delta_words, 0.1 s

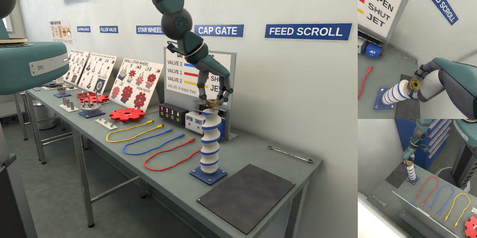R 101 193 657, 0 100 0, 96 0 28, 28, tips 15 24 124, 24 66 126, 7 67 125. Camera 1268, 0 36 93, 100 -1 0

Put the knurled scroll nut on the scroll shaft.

R down 6 tipaway 0 close 15t501516496i499492498m500491497
